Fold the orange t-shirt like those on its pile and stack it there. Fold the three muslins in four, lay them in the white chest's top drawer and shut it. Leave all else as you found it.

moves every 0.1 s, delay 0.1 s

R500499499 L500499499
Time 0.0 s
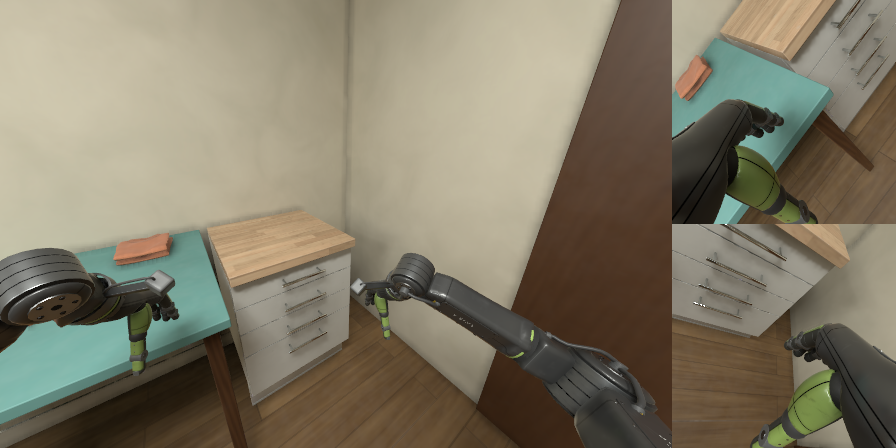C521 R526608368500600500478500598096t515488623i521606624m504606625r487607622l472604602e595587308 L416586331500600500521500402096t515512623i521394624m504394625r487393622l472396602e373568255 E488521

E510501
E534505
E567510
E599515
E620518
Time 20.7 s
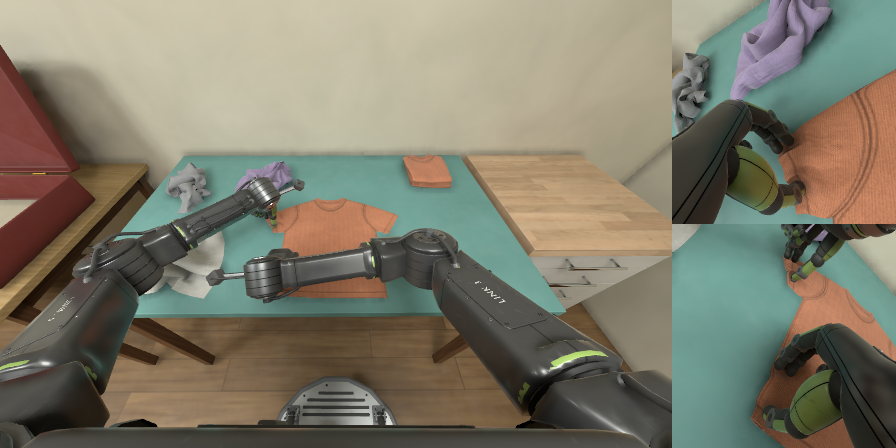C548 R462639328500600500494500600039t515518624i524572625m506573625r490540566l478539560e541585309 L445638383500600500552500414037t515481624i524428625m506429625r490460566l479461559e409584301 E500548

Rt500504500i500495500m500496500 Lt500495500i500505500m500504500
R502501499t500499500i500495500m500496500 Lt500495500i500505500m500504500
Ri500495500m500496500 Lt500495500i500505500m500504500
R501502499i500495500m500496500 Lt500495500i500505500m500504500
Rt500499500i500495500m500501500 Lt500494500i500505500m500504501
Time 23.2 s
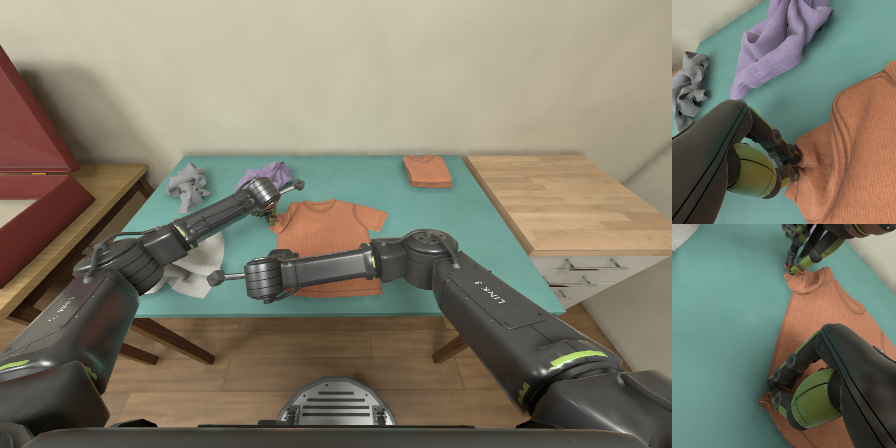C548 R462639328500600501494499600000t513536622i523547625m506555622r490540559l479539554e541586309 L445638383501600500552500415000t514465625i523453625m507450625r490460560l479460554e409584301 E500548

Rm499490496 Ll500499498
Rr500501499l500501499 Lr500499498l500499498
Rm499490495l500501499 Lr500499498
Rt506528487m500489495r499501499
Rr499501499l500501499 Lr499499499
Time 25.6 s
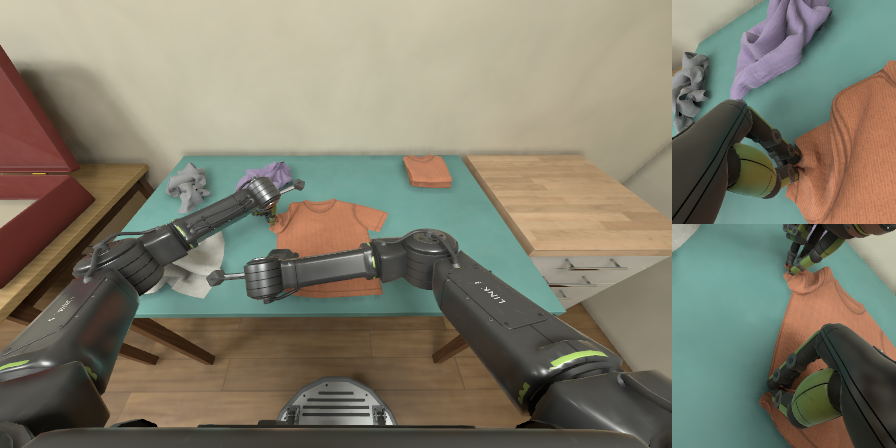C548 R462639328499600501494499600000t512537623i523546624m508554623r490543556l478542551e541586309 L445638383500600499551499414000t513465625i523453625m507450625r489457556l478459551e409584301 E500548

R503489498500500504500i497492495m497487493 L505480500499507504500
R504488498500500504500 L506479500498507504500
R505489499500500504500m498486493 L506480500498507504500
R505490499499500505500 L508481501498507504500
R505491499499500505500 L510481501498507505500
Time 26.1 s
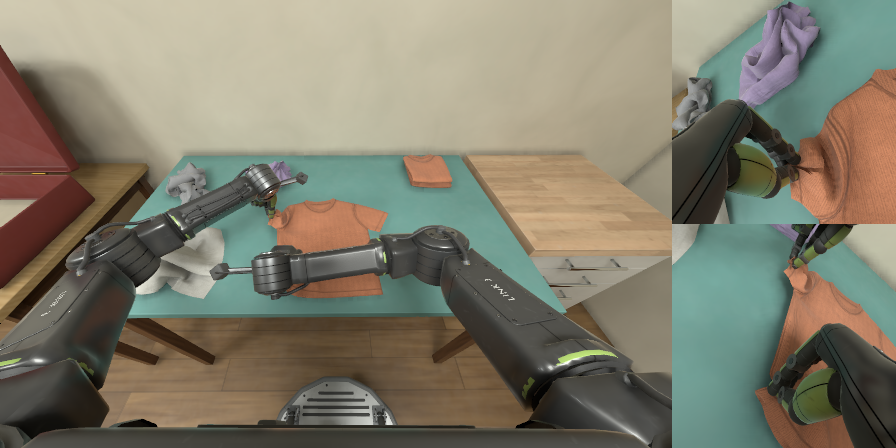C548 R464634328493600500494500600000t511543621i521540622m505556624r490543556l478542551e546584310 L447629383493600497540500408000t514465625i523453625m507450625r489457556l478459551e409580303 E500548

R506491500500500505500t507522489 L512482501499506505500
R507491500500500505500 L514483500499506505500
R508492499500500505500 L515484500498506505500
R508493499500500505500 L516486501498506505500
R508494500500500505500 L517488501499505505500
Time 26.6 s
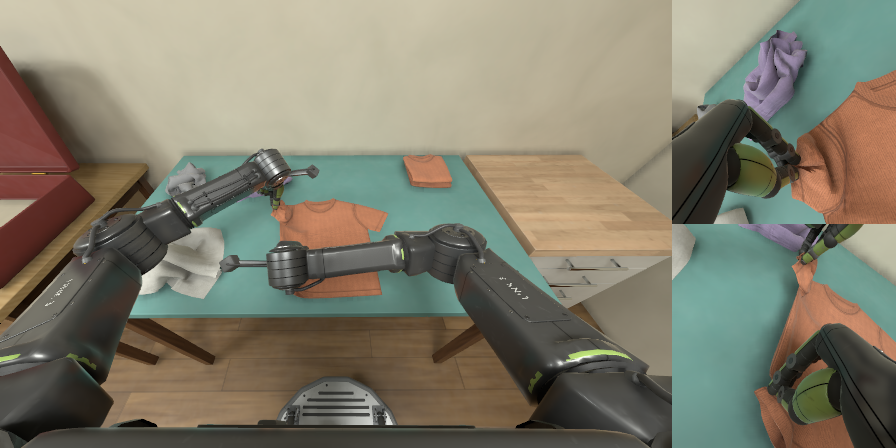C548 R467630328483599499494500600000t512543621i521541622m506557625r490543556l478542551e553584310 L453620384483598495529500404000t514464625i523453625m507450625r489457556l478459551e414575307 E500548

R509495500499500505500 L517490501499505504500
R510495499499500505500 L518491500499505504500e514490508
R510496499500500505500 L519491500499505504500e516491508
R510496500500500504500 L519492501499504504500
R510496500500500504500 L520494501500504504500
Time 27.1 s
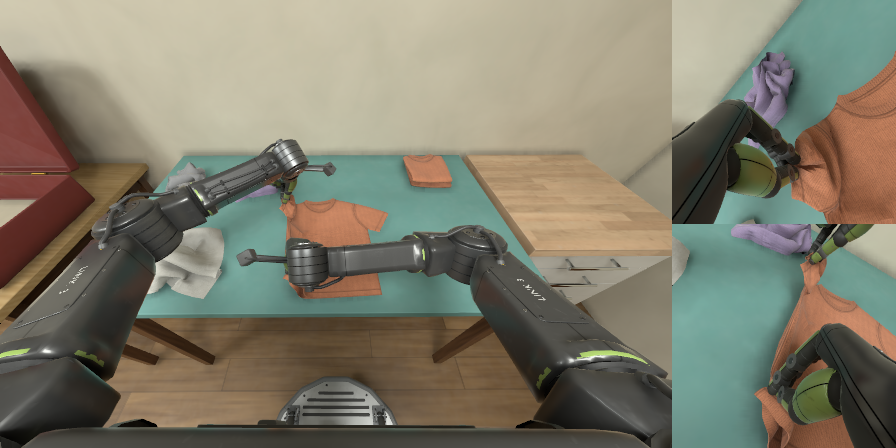C548 R471627328474597498494500600000t512543621i521541622m506557625r490543556l478542551e562585309 L462614384474597495519500402000t514464625i523453625m507450625r489457556l478459551e421571311 E500548

R508498500500500503500 L517496500500503504500
R506499500500500502500 L512497499500502502500
L505498499500501501500
hold
hold
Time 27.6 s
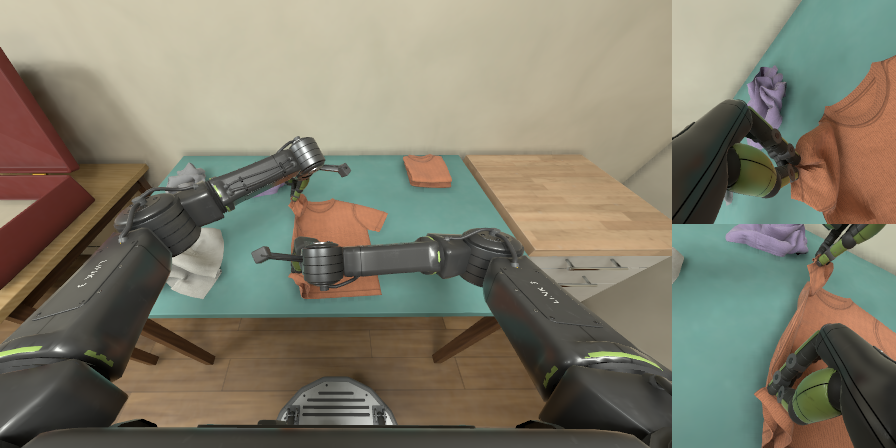C548 R474627329470595498494500600000t512543621i521541622m506557625r490543556l478542551e567585308 L468613385469595495515500401000t514464625i523453625m507450625r489457556l478459551e428570313 E500548

hold
hold
hold
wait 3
R502499499500500502500 L505499499500501501500
R504499499500500503500 L511499500500501503500
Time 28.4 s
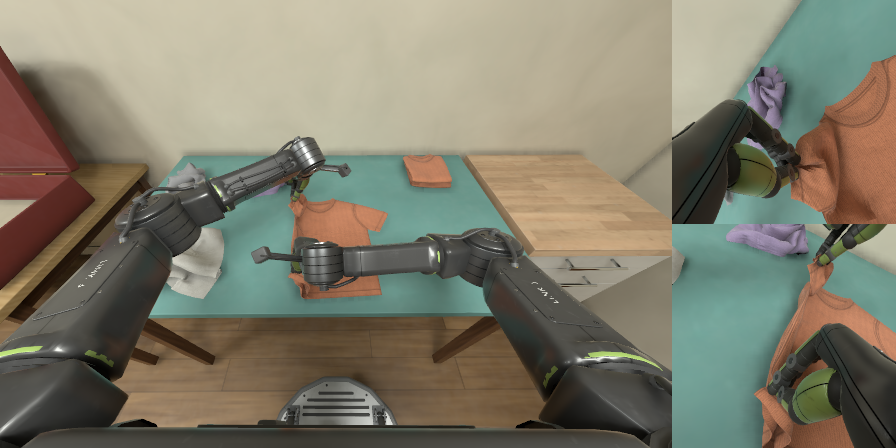C548 R474627329469595498494500600000t512543621i521541622m506557625r490543556l478542551e567585309 L469613385469595495515500401000t514464625i523453625m507450625r489457556l478459551e428570313 E500548

R507500499500500504500 L516500500499501505500
R509501499499500505500 L519502499499501506500
R508501499499500505500 L520504499500502506500
R507500499500500504500 L519504499500502506500
R507501499500500504500 L517505499500501506500
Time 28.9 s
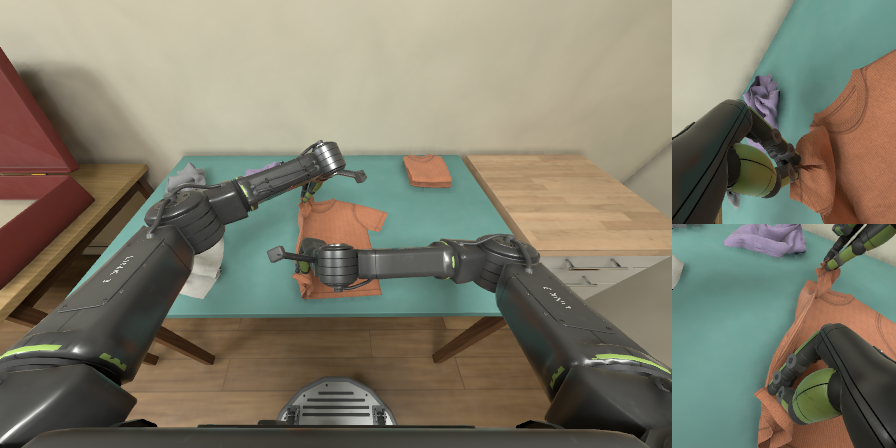C548 R477627329462592497494500600000t512543621i521541622m506557625r490543556l478542551e573587306 L477615385460591495512500401000t514464625i523453625m507450625r489457556l478459551e438569314 E500548

R507502499500500505500 L516506499500501506500
R507503499500500504500 L516508498499501505500
R507503500500500504500 L516510498499501505500
R506504499500500504500 L515512499500501505500
R507504499500500504500 L514512499500501505500
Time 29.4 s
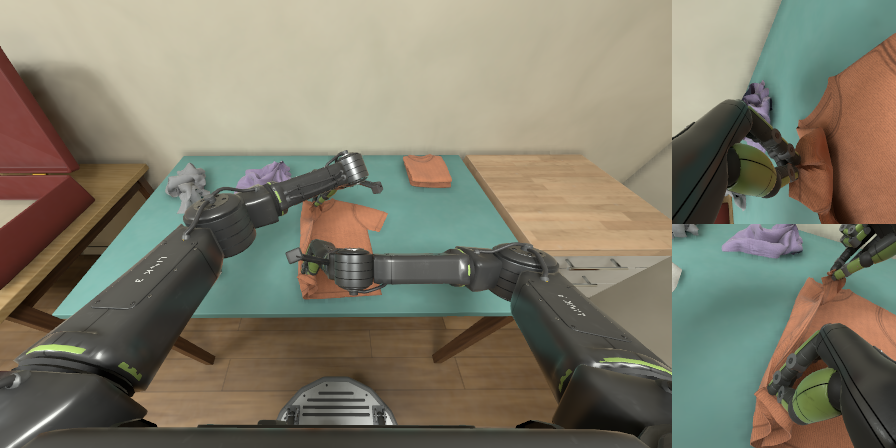C548 R481629329454589497494500600000t512543621i521541622m506557625r490543556l478542551e580589303 L486620385450586494511500401000t514464625i523453625m507450625r489457556l478459551e452570314 E500548

R506504499500500504500 L512513498500501505500
R505505500500500504500 L511513498500501505500
R504506500500500504500 L511514498500501505500
R505507500499500504500 L511514499500501505500
R505507499499499504500 L509515498500501505500
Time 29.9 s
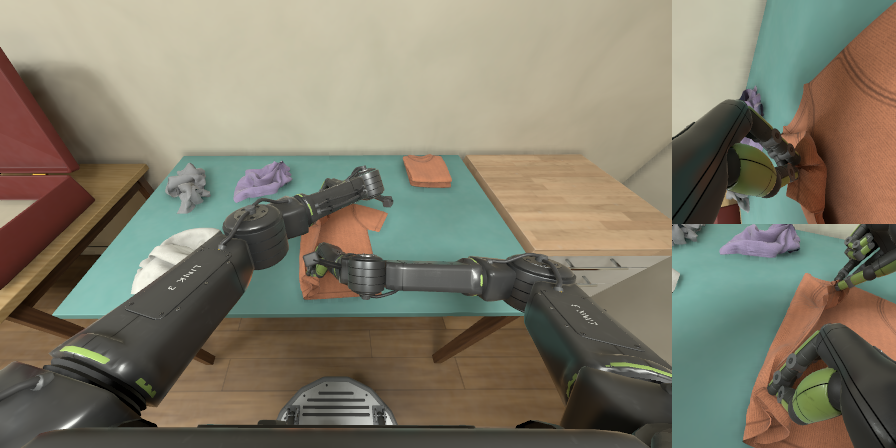C548 R483632329448585497494500600000t512543621i521541622m506557625r490543556l478542551e586592299 L493627385442581494509500400000t514464625i523453625m507450625r489457556l478459551e466573311 E500548

R504507499500499504500 L507514497500501505500
R502506499500499503500 L503508497
R502505499500500502500
R500502499500500501500
hold
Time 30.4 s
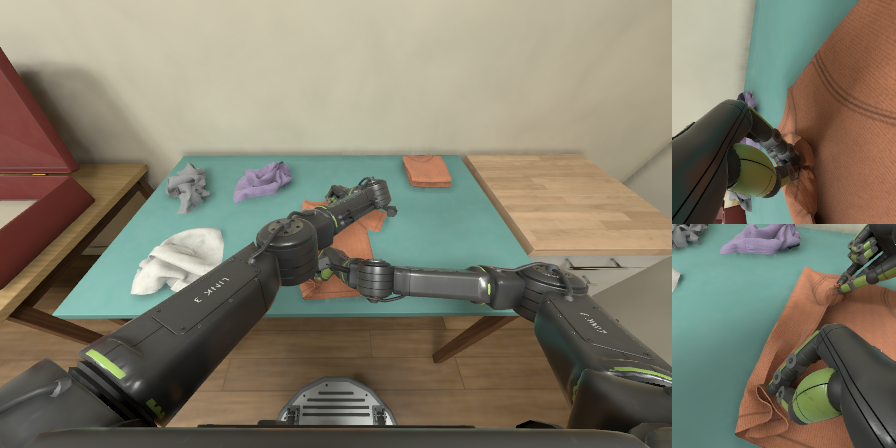C548 R485636329443582495492500600000t512543621i521541622m506557625r490543556l478542551e590594295 L495632385437578495508500400000t514464625i523453625m507450625r489457556l478459551e480575305 E500548

hold
hold
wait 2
R497499499
hold
hold
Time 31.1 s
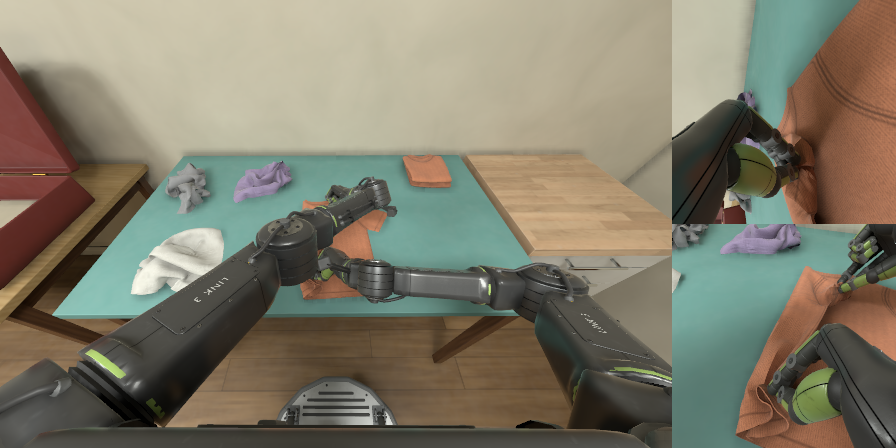C548 R485636329443582495492501600000t512543621i521541622m506557625r490543556l478542551e590594295 L495632385437578495508500400000t514464625i523453625m507450625r489457556l478459551e480575305 E500548

hold
hold
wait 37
L497499498
R498499497 L494499498
R497500496 L492500498
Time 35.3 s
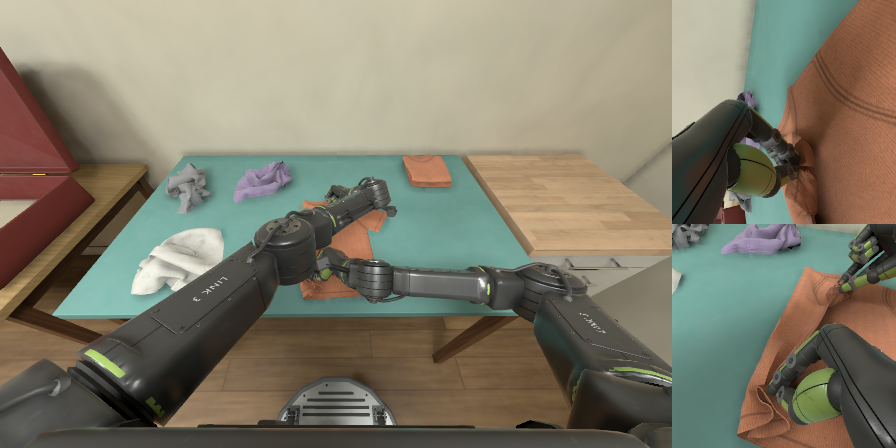C548 R485636329443582495492500600000t512543621i521541622m506557625r490543556l478542551e590594295 L495632385437578495508500400000t514463625i523452625m507450625r489457556l478459551e479575305 E500548

R496499495e498508496 L490500497500500499500
R496498494501500500500e496524484 L490500497
R497499495e494536473 L490499497500500499500
R499500496500500500500e494529476 L492499497
Re496515487 L494499498
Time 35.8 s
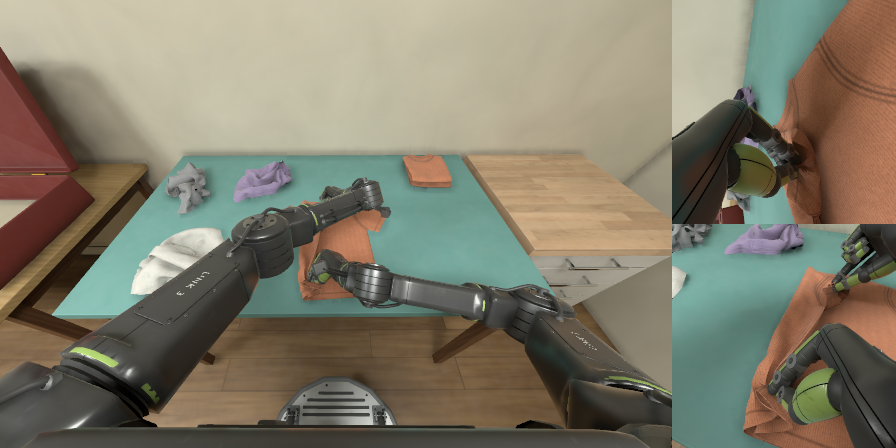C548 R483635327443582495492500600000t512544621i521541622m506557625r490543556l478542551e588603288 L490633384438579495508500400000t514463625i523452625m507450625r489457556l478459551e469577309 E500548

hold
L498499499
hold
Li495516492
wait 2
L498499499
hold
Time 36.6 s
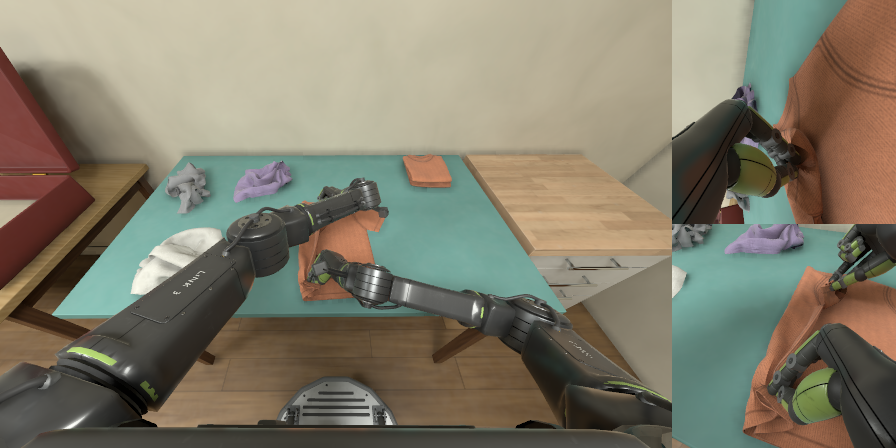C548 R483635327443582495492500600000t512544621i521541622m506557625r490543556l478542551e587607285 L489633384438579495508500400000t514463625i523453625m507449625r489457556l478459551e467577310 E500548

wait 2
Rt506520491i497493496m499487493 Lt505466483i495514493m498515491
Rt505506497i501506501m500498497r500499502l500499501 Lt503482493i499499500m499502497r500502502l500500501
Rt503483504i503525505m501514501r500497505l501499504 Lt501510500i501480502m500482500r500501504l501501503
Rt503469504i503537504m501522501r500498507l501498508 Lt501524500i500468501m501475501r500502509l501502507
Rt503464504i502529503m501522501l501498507 Lt501530500i501470499m500472500
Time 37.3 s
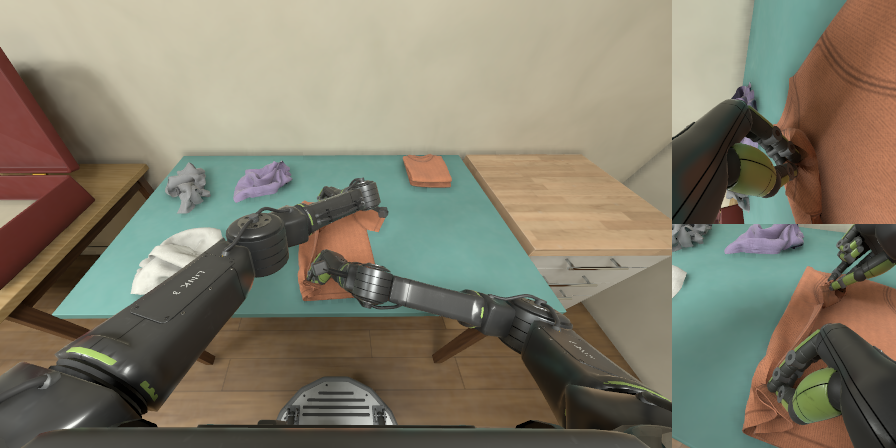C548 R483635327443582495492500600000t512544620i523547623m506559624r490542558l478541552e587607285 L489633384438579495508500400000t514461624i524448626m506445625r490458558l478459552e466577310 E500548

Rt501480500i499516499r500500503 Lt500521500i499482499m500483500
Rt500493500i499508499r500500502 Lt500507499l500500502
Rr500500502l500500501 Lm500499500r500500501
Rt500501500r500500502 Lt500499500
Rr500500502
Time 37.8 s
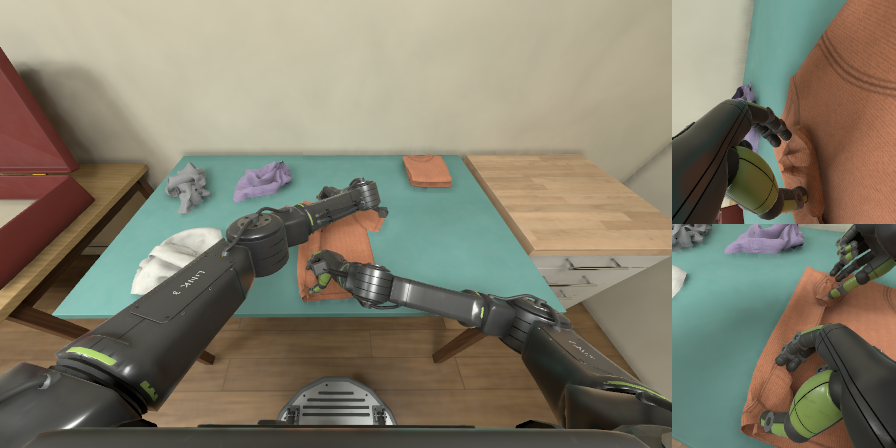C548 R483635326443582495492500600053t515512625i524579625m507581625r490541564l479539559e587607285 L489633384438579495508500400054t515488624i523419626m506419625r490459565l478461559e466577310 E500548

hold
Rr500499501
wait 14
R499494499501500497500 L499493499500500495500
R500488498501500493500 L499487499501500491500
R500482498501500490500 L498482499501500488500
R502479498501500488500 L498479497501500485500
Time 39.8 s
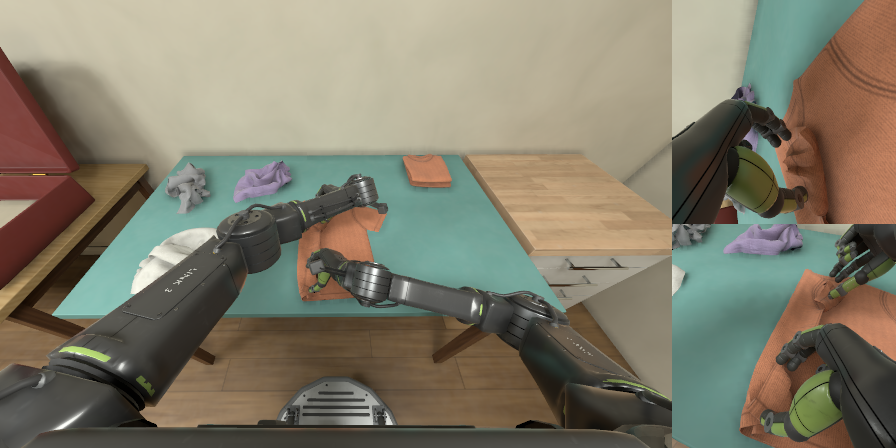C548 R484633326447584496492500600053t515513624i524580625m507581625r490540566l478539560e585606287 L489631384444582496508500400053t515487624i523419626m506419625r490459566l478461559e461576311 E500548

R505479499501500487500 L497478497501500485500
R507481499501500488500 L497480497501500486500e471493504
R510482500501499488500 L493482497501500486500
R514483502501499488500 L488483496501501487500
R519484504501498488500 L481484494500501488500
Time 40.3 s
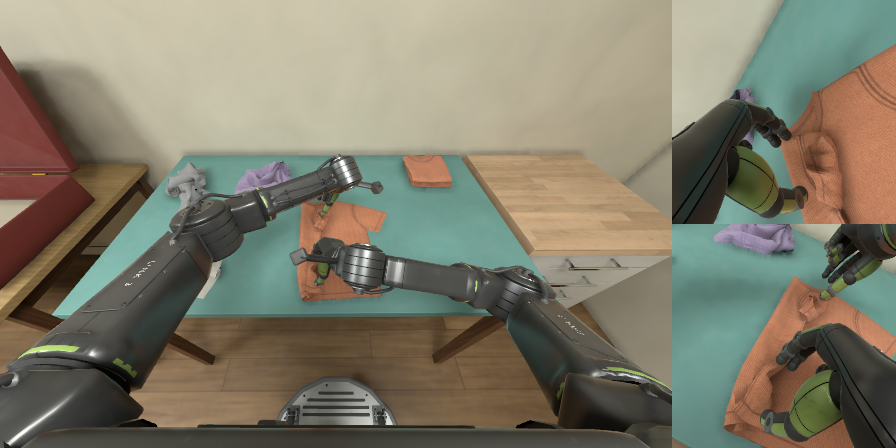C548 R488623326467594498492499600053t515513624i524580625m507581625r490540566l479539560e581598297 L489621383468595498507500400053t515487624i523419626m506419625r490459566l478461559e443574314 E500548

R525485506501498489500 L475485492500501488500
R530486507501497489500e516483503 L469486491500502489500
R534487508501496489500e520483500 L465487491500502490500
R538488510501496490500e526481496 L460489490500502490500
R541489511501496490500e528481493 L458490490500503491500
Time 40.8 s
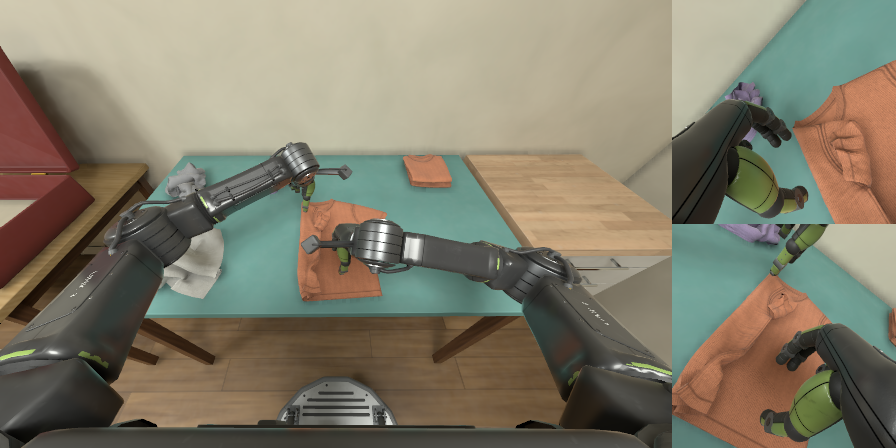C548 R504616330488599499487499599053t515513624i524580625m507581625r490540566l479539560e588588300 L475613379489599500504500400053t515487624i523419626m506419625r490459566l478461559e419575309 E500548

R534491509501497492500 L464491491500502493500
R524495506501498495500 L475495493500501495500
R513497503 L488497497500501498500
L497499499
hold
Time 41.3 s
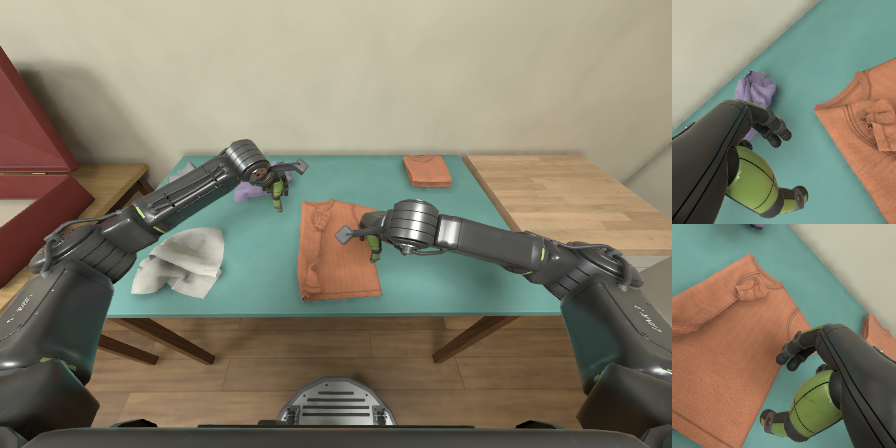C548 R520612335500600500482500598053t515513624i524580625m507581625r490540566l479539560e599581297 L460610376501600500500500400053t515487624i523419626m506419625r490459566l478461559e402575301 E500548

L500499499
hold
hold
hold
L501499499
hold
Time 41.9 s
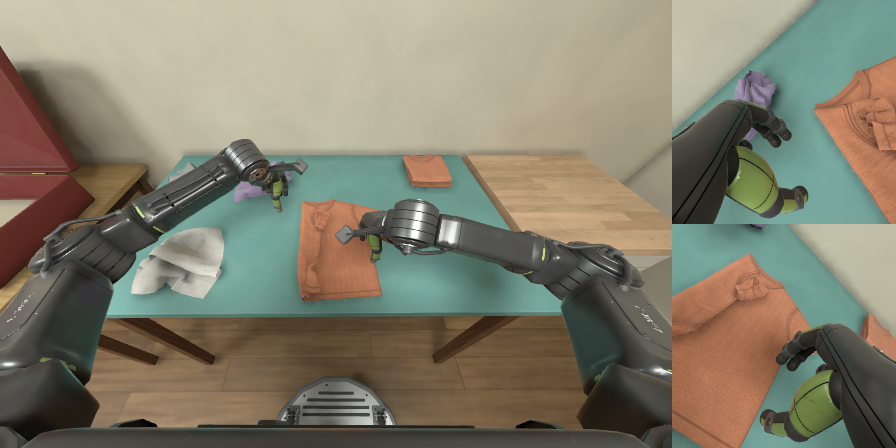C548 R520612335500600500482500598053t515513624i524580625m507581625r490540566l479539560e599581297 L459610376500600500500500400053t515487624i523419626m506419625r490459566l478461559e402575300 E500548

hold
hold
B504500500
B514500501
R500500501 B527500502
B536500502
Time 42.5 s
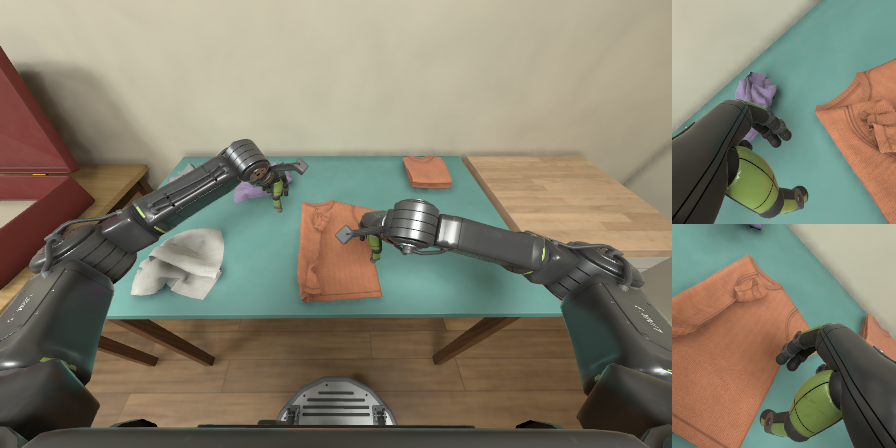C548 R520612336500600501482499598053t515513624i524580625m507581625r490540566l479539560e599581299 L460609377500600500500500400053t515487624i523419626m506419625r490459566l478461559e402575302 E500548

B538500502
B533500502
B522500501
hold
hold
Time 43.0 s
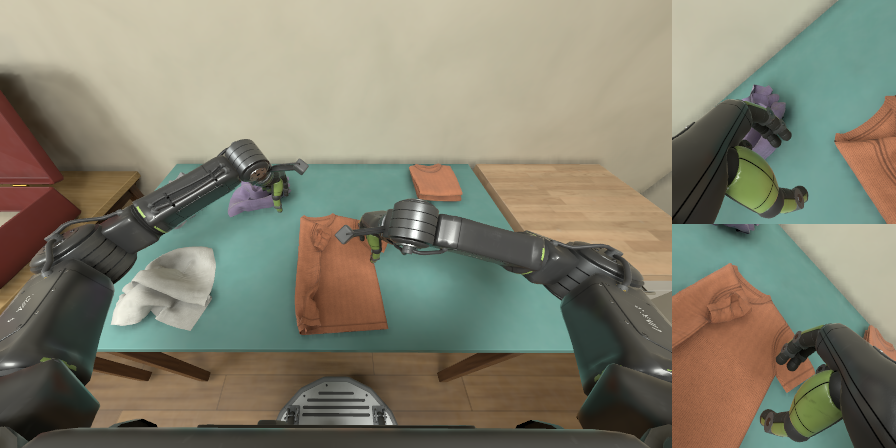C549 R520613334500600499482500598053t515513624i524580625m507581625r490540566l479539560e599581294 L460611375500600499500499400053t515487624i523419626m506419625r490459566l478461559e402575298 E500548

hold
hold
hold
hold
hold
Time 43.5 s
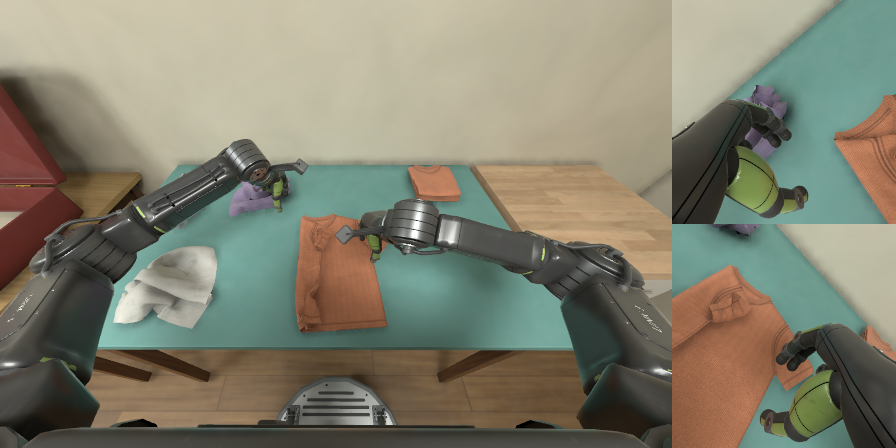C548 R520612335500600500482500598053t515513624i524580625m507581625r490540566l479539560e599581297 L460610376500600500500500400053t515487624i523419626m506419625r490459566l478461559e402575301 E500548

hold
hold
hold
R495499496500496500500t500508500i500492500m500492500 L503499498500504500500t500491500i500508500m500509500
R490500492500492500500t500512500i500488500m500488500 L506500497500508500500t500488500i500512500m500512500
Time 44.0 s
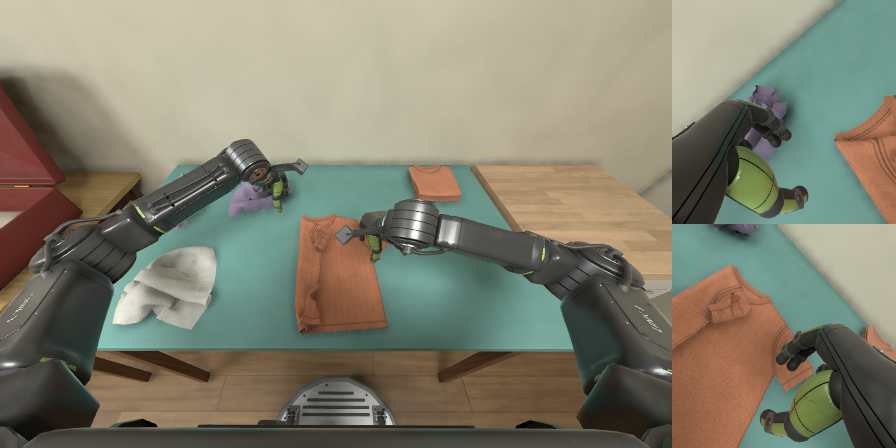C548 R520612335500600500482500598053t515513624i524580625m507581625r490540566l479539560e599581297 L460610376500600500500500400053t515487624i523419626m506419625r490459566l478461559e402575301 E500548

R485500487500489500500m500489500 L507500495500512500500t500492500i500508500m500508500
R481500484500486500500t500508499i499497499m500497499r500500499l500500499 L509500494500516500500t500492499i500504499m500504499
R480500484500485500500t500501500i500498500m500498500r500501500l501500500 L510501494500517500500t500498500i500503500m500502500
R480501485500484500500t500506498i499495499m499496499r500500499l500500499 L510502494500517500500t500499500i500503500m500502500
R482502485500485500500t501517496i499489498m499490498r500500497l500500498 L510502494500516500500t501488497i499509498m500508498r500500498l501500499
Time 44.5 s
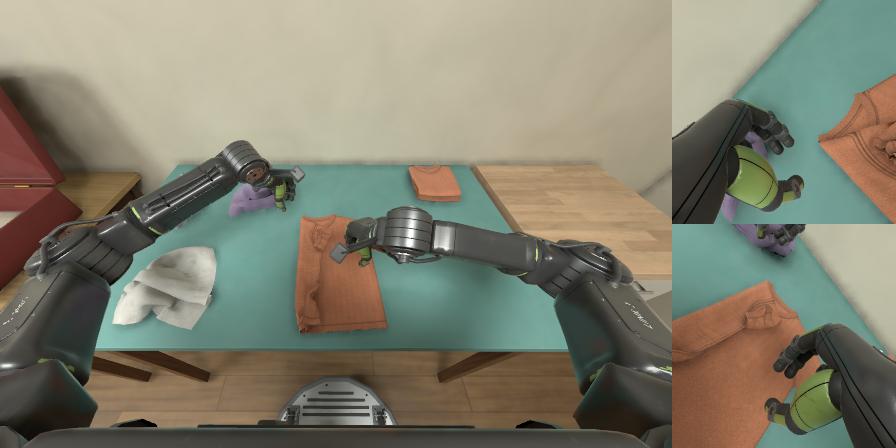C548 R511613328500600500461500592030t515526624i523570625m507571624r490540566l479539559e596581299 L464611374500600500476500403030t515475624i523429625m506430625r490459566l478461559e401576300 E500548

R483502485500485501500t500503500i500499500m500499500r499500500l500499500 L510503494500516499500t500501500i500501500m500501500r500501501l500500501
R483503485500485501500t500495502i501504501r500500501l500500501 L510503494500516499500t500501500
R483504486500485500500m500505502 L510504494500516500500t499506502i501496501
R483504486500485500500m500502501 L510505494500517500500
R484503487500485501500i500501500 L509505494500517500500
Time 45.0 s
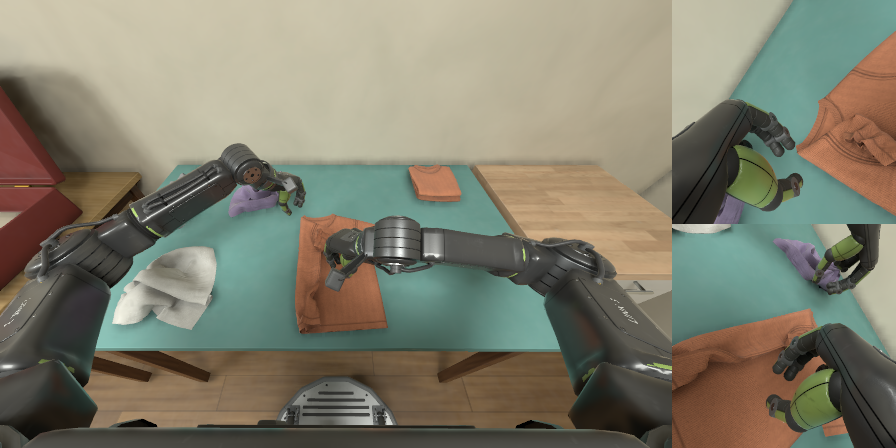C548 R502615321500600500436500577025t515528624i524568625m506568625r490540566l478539559e593582300 L469613371500600500447500415027t515475624i523432625m506432625r490460566l478461560e401577299 E500548

R485504487500486500500t500499500 L510505494500517500500
R486504488500486500500 L510505494500516500500
R485504488500485501500 L510505494500516499500
R486505488500485501500 L509505495500516499500
R487505489500486500500 L509507494500517500500
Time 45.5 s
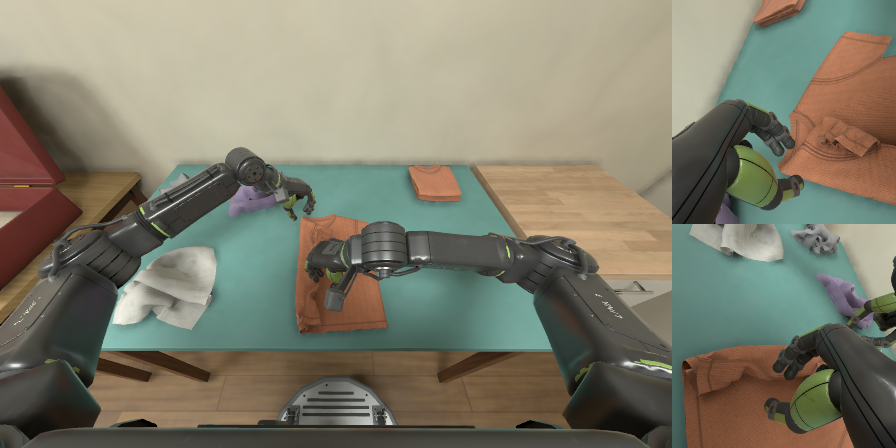C548 R493618314500600500417500555028t515525624i524569625m506568625r490540566l478539559e589583302 L475616368500600500423500436029t515476625i524432625m506432625r490460566l478461560e403578300 E500548

R487506490500486500500 L509508494500517500500
R488507489500486500500 L509509494500516500500e509501505
R489508489500486501500 L509510494500516500500
R489509490500486501500 L509511495500517500500
R489510491500486500500e491505502 L509512495500517500500
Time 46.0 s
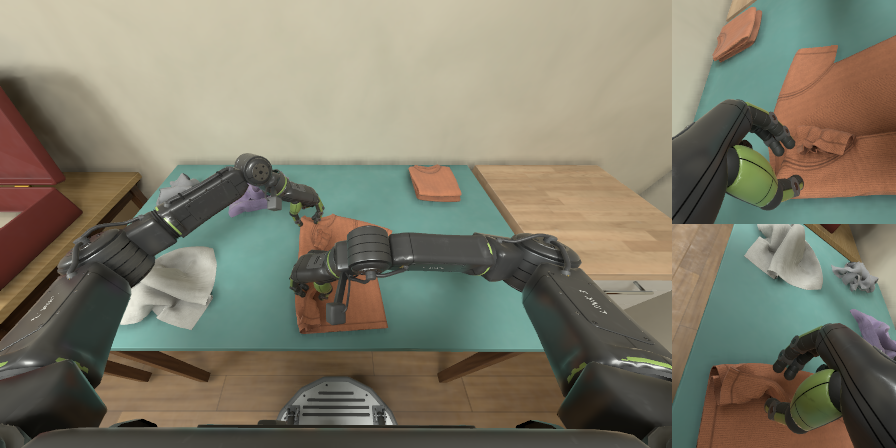C548 R486622309500600500405500531028t515525624i524569625m506568625r490540566l478539559e584584304 L480622366500600500407500464029t515476625i524432625m506432625r490460566l478461560e408580302 E500548

R489510491500486500500e490505502 L509513494500516500500
R491510491500487500500e492503502 L508513494500516500500
R492508492500490501500e494494505 L506510496500513500500
R495505495500493501500e496485508 L505506497500508500500
R499502498e499489505 L503503498500504500500
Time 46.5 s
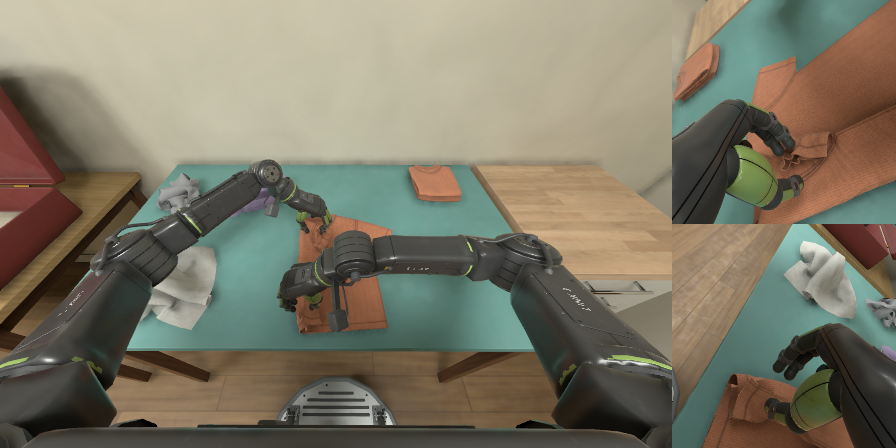C548 R480628304500600500400500506028t515525624i524569625m506568625r490540566l478539559e580584306 L484629363500600500400500493029t515476625i524432625m506432625r490460566l478461560e415583304 E500548

R500500499500499500500e500495502 L501500498
hold
hold
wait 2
R501499499 L500499500
R502499499
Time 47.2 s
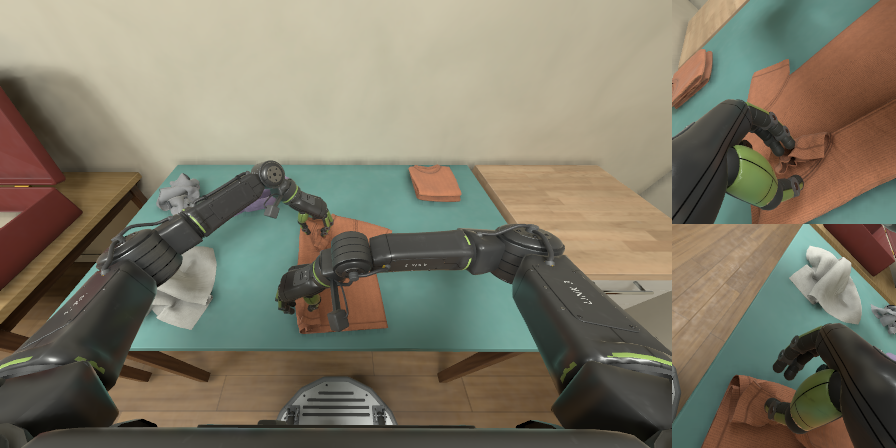C548 R479629304500600500400500503028t515525624i524569625m506568625r490540566l478539559e579581307 L484630363500600500400500496029t515476625i524432625m506432625r490460566l478461560e416583305 E500548

hold
hold
hold
R500502498 L502501500
R500505498 L503504500
R500508497e500501500 L504506501
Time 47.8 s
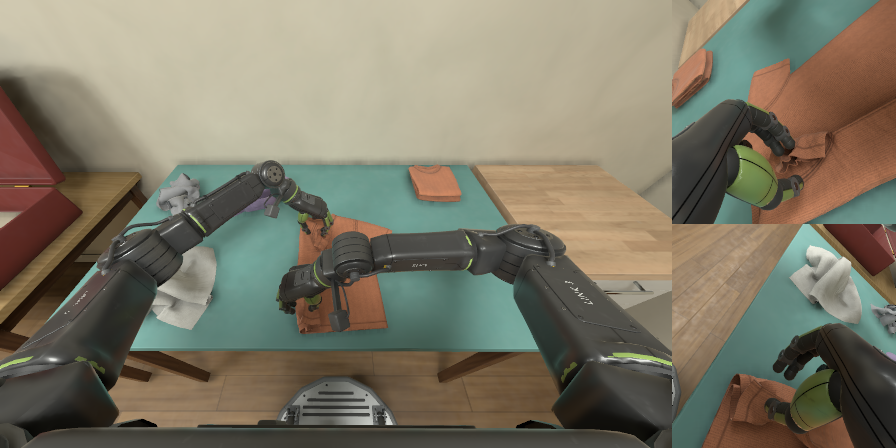C548 R480629304500600500400500503028t515525624i524569625m506568625r490540566l478539559e580581307 L485630364500600500400500496029t515476625i524432625m506432625r490460566l478461560e417583305 E500548

R500510496e500499501 L505507501
R500511496e499498501 L505508501
R500511497e499498501 L504507502501500500500
R500508497e499498501 L504505501
R500505497e499497502 L503504500
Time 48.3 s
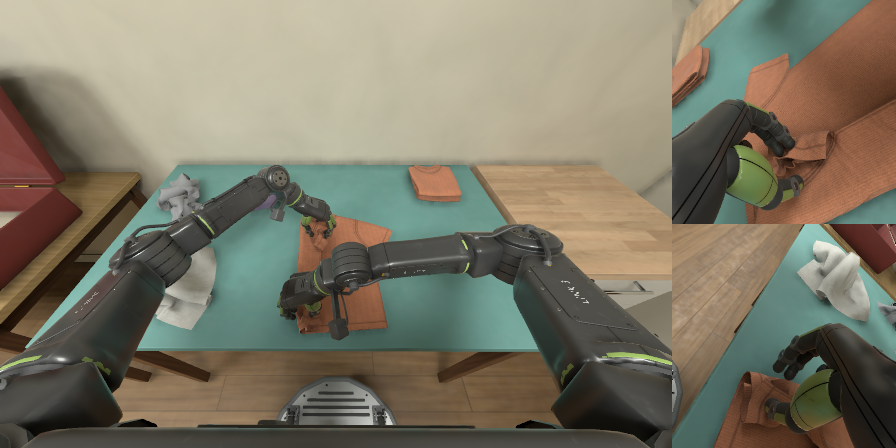C548 R480635303500600500400500503028t515525624i524569625m506568625r490540566l478539559e579581307 L487634365500600500400500496029t515476625i524432625m506432625r490460566l478461560e420585305 E500548

R501502498e500497501
L501500499
hold
hold
Rt500503500i500498500m500498500 Lt500496500i500502500m500502500
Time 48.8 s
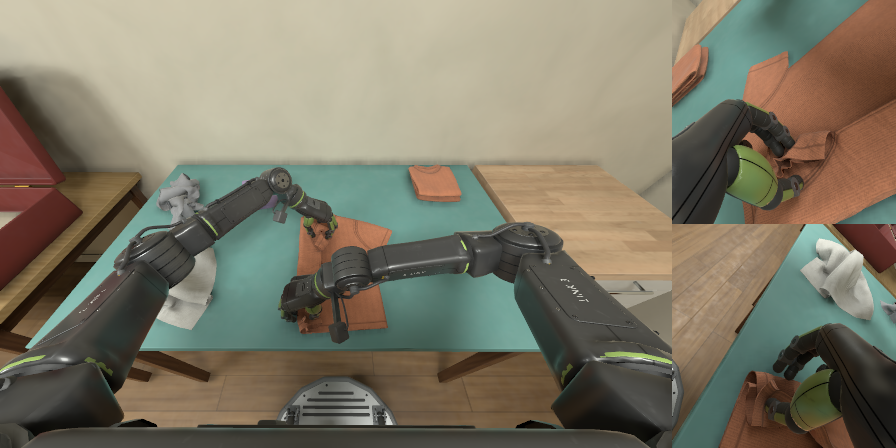C548 R480637302500600500400500503028t515525624i524569625m506568625r490540566l478539559e579580308 L488636365500600500400500496029t515476625i524432625m506432625r490460566l478461560e421585306 E500548

Rt500505500i500496500m500495500 Lt500493500i500505500m500505500
Rt500505500i500496500
Rt500505500i500495500m500495500 Lt500494500i500505500m500505500
Rt500504500i500495500m500495500 Lt500495500i500505500m500505500
Rt500504500i500495500m500495500 Lt500495500i500505500m500505500
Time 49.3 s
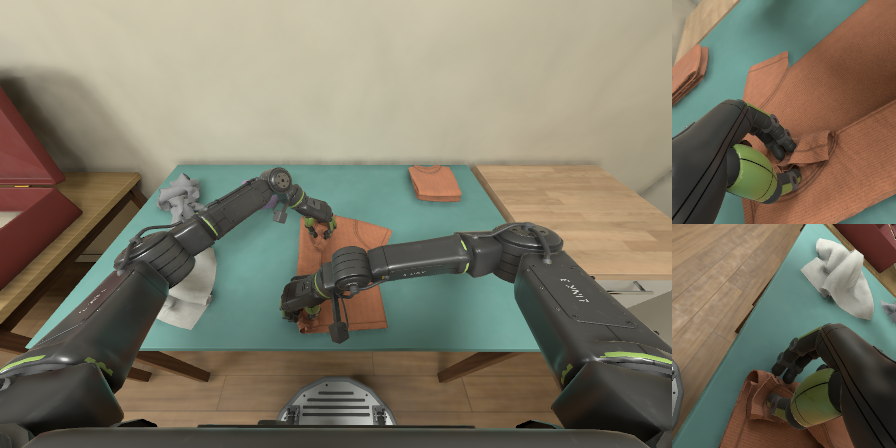C548 R480637302500600500400500503017t515531624i524563625m506563625r490540566l478539559e579580308 L488636365500600500400500496016t515468625i524437625m506437625r490460566l478461560e421585306 E500548

Rt500504500i500495500m500495500 Lt500495500i500505500m500505500
Rt500504500i500495500m500495500 Lt500495500i500505500m500505500
Rt500505500i500495500m500495500 Lt500495500i500505500m500505500
Rt500505500i500495500m500495500 Lt500494500i500505500m500506500
Rt500505500i500495500m500495500 Lt500494500i500506500m500506500
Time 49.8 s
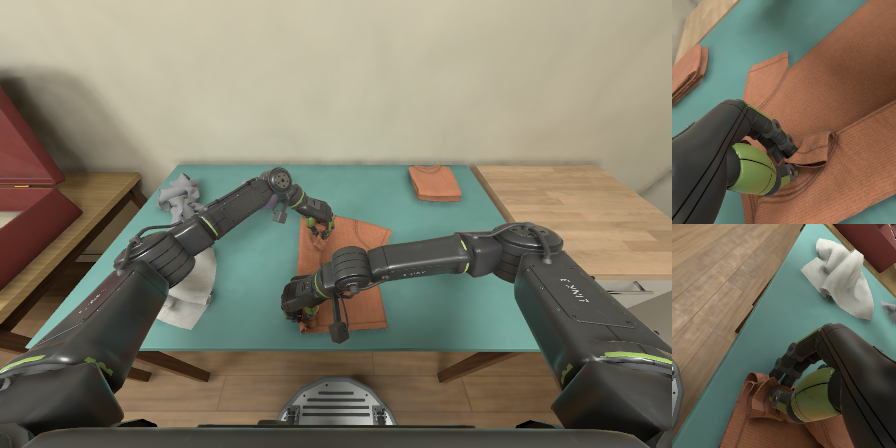C548 R480637302500600500400500503004t515537625i524556626m506555625r490540566l478539559e579580308 L488636365500600500400500496001t515461625i524444626m506445626r490460566l478461560e421585306 E500548

Rt500505500i500494500m500495500 Lt500493499i500506499m500506499
Rt500506500i500494500m500494500 Lt500492499i499507499m500507499
Rt500508499i499493498m500494499 Lt501488496i498506498m499507497r500499499l501500499
Ri499496499m500497499 Lt502474489i496512495m498513493r500500497l501500498
Rt502520492i497490496m499490494r500500499l501500499 Lt504460481i494519491m497520488l501500497
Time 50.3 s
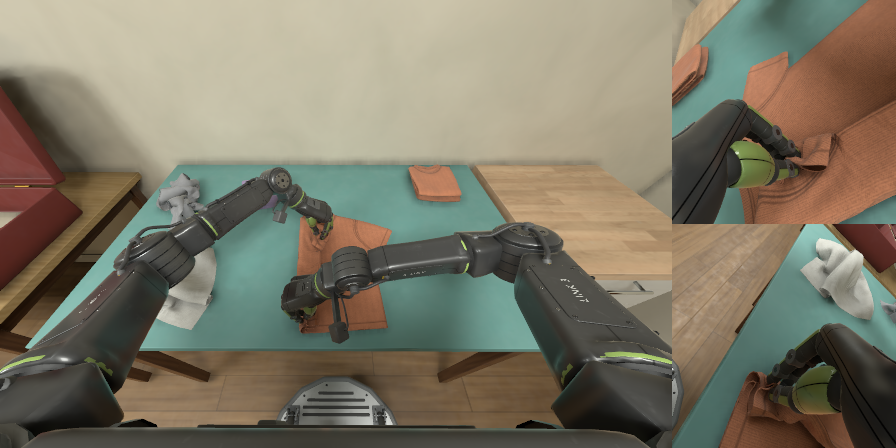C548 R480637302500600500400500503000t515538626i525551626m507551627r490540566l478539559e579580308 L488636365500600500400500496000t515461626i524449626m507447627r490460566l479461560e421585306 E500548

Rt503531485i494484493m498485490r500500497l501500497 Lt505459480i494519491m498521488r500500497
Rt504538480i493481491m497481488 Lr500500497l501500497
Rr500500497 L500499499r500500497
Ri492485493r500500497l501500498 Lr500500497l500500498
Rl501500498 Lr500500497l500500498
